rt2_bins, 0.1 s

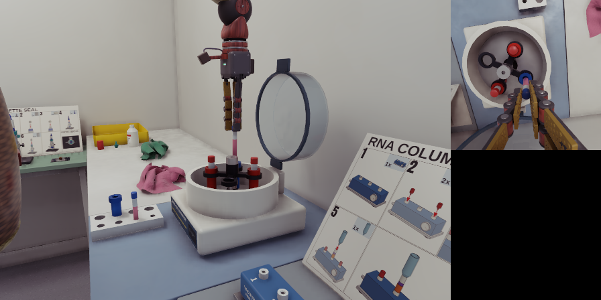R 671 -158 1079, 0 1 -100, 36 93 1, 13. Base. Camera 150 -755 1204, 61 75 -24, 77 -63 -1

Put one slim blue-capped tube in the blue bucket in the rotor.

0 128 128 123 128 128 128 236 128 128 128
